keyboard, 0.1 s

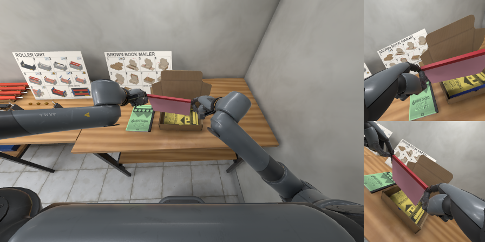R 75 443 359, -19 98 8, -21 -12 97, 0, tips 35 78 95, 30 110 120, 6 40 65, -13 37 60. L -174 436 395, 23 97 3, 13 0 -99, 0, tips 35 -78 94, 30 -110 121, 6 -40 65, -13 -37 59. Base. Head 0 54. Camera 646, 0 81 59, 100 0 0

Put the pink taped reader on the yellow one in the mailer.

R> d12 w12 q2 L> d12 f1 w6 q2
